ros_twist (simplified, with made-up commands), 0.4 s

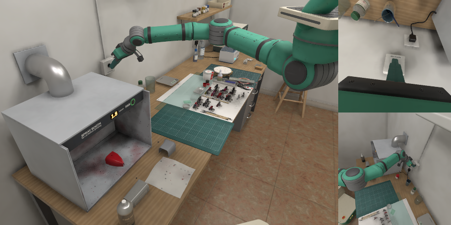R 737 621 291, 51 50 -71, -70 71 0, 0. Camera -476 597 770, 80 -20 -56, -24 -97 1

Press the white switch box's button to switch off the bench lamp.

twist: {linear: {x: -0.031, y: -0.022, z: -0.001}, angular: {x: 0.00, y: 0.00, z: 0.00}}
gripper: {position: 0.000}
